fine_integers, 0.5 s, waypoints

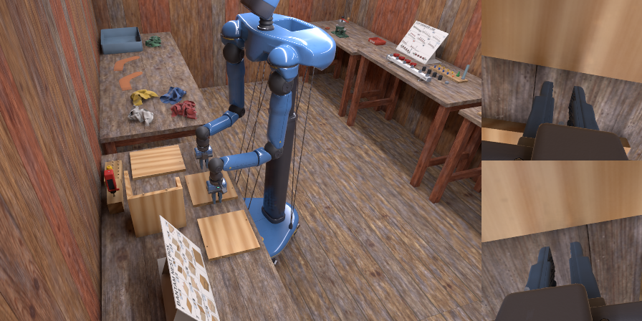R 339 -97 42, 0 0 -100, 98 -22 0, 20. L 406 195 43, 0 0 -100, -97 22 0, 20. Base. Camera 1000 1414 1300, -41 -69 -60, -86 50 2
33887,-9732,4201,24530,19626,-4,2000,40636,19470,4263,19557,-24544,-38,2000,0,0,0

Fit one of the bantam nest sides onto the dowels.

34247,-8325,1859,24582,19561,-24,8027,40335,18047,1830,19581,-24569,21,7971,4,-5,1
